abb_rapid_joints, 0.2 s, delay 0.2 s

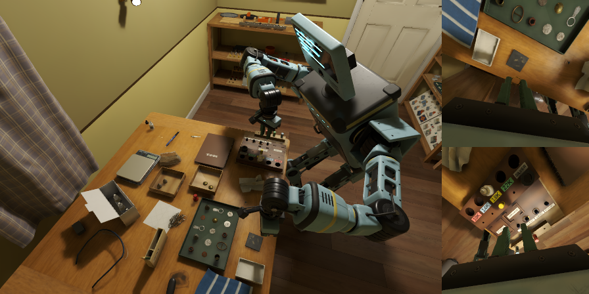R joints 145 19 -95 111 111 -87 61, 411 -31 116, -5 -3 -100, 49 -87 0, 24. L joints 128 54 -79 81 88 -103 8, 589 394 113, 1 2 -100, -34 -94 -2, 18. Torso joints 259. Base. Camera 806 665 843, -17 -67 -72, -97 25 0
T_ROB_R: MoveAbsJ [145.3,19.2,-94.6,111.0,110.7,-86.9,61.1], vmax, fine, tool0;
T_ROB_R: g_MoveTo 23.9;
T_ROB_L: MoveAbsJ [128.4,53.7,-78.6,81.4,88.3,-103.4,7.7], vmax, fine, tool0;
T_ROB_L: g_MoveTo 18.2;
Set_torso [259.0];
Set_base [0.0,0.0,0.0];

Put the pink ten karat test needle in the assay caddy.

T_ROB_R: MoveAbsJ [144.3,29.2,-95.3,121.5,115.4,-90.6,60.9], vmax, fine, tool0;
T_ROB_L: MoveAbsJ [128.9,58.7,-74.3,104.4,96.2,-107.6,38.3], vmax, fine, tool0;
T_ROB_L: g_MoveTo 13.3;
Set_base [-0.1,-0.1,0.0];
